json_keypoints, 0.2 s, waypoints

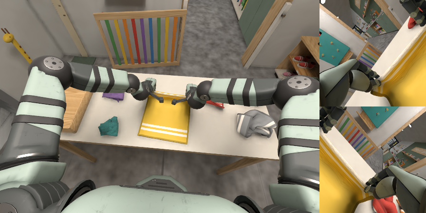R 579 -100 78, 21 0 -98, 98 -5 21, 0, tips 13 29 105, 18 41 105, 3 41 104, -10 38 103. L 597 84 80, 22 -3 -98, -97 13 -22, 0, tips 13 -30 105, 18 -43 106, 2 -42 104, -10 -39 102. Base. Head 5 58. Camera 124 6 687, 52 5 -85, 9 -100 0
{"right": {"points": [553.7, -100.0, 195.1, 569.6, -99.1, 75.7, 589.1, -100.1, 80.0], "thumb": [13.2, 29.3, 104.7], "index": [18.1, 41.2, 105.2], "middle": [2.6, 41.3, 104.4], "ring": [-10.5, 37.9, 102.5]}, "left": {"points": [571.0, 86.9, 196.6, 587.8, 85.0, 77.3, 607.1, 82.4, 81.8], "thumb": [12.7, -30.1, 104.7], "index": [18.2, -42.8, 105.7], "middle": [1.8, -42.3, 104.4], "ring": [-10.5, -38.5, 102.4]}, "base": [0.0, 0.0, 0.000], "head": [0.089, 1.014]}

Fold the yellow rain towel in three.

{"right": {"points": [532.5, -99.1, 193.9, 554.8, -98.8, 75.5, 574.0, -99.7, 80.9], "thumb": [16.8, 59.5, 89.4], "index": [15.0, 21.5, 94.6], "middle": [3.8, 34.6, 100.8], "ring": [-10.4, 37.8, 102.5]}, "left": {"points": [550.9, 89.3, 195.0, 573.2, 86.9, 76.7, 592.3, 84.3, 82.1], "thumb": [16.1, -59.9, 89.1], "index": [15.2, -23.2, 96.2], "middle": [3.8, -35.0, 100.2], "ring": [-10.5, -38.4, 102.3]}}
